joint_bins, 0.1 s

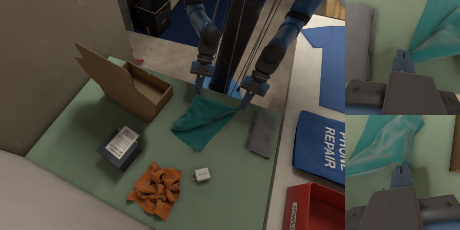R joints -34 -13 118 -16 -69 25, 446 -36 83, 63 11 -77, 18 -98 0, 1. L joints -11 -23 124 -4 -61 6, 433 163 74, 64 -6 -76, -9 -100 0, 1. Torso joints 703. Base. Camera 889 78 702, -41 -23 -88, -45 89 -2

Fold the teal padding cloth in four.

126 126 126 127 131 131 0 127 126 127 127 131 130 0 128 128 128 128
